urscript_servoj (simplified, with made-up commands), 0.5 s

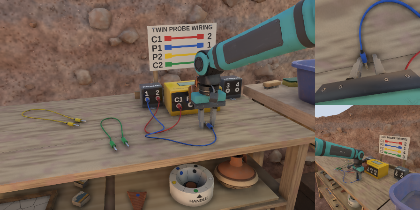R joints -29 -14 125 0 68 13, 438 213 14, 2 1 -100, -29 96 1, 31. Camera -267 306 355, 93 11 -35, 10 -99 -5
servoj([-0.5140, -0.2498, 2.1772, 0.0013, 1.1921, 0.2188])
rq_move(184)

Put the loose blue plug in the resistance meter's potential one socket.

servoj([-0.5396, -0.3302, 2.2442, -0.0556, 1.0557, 0.2679])
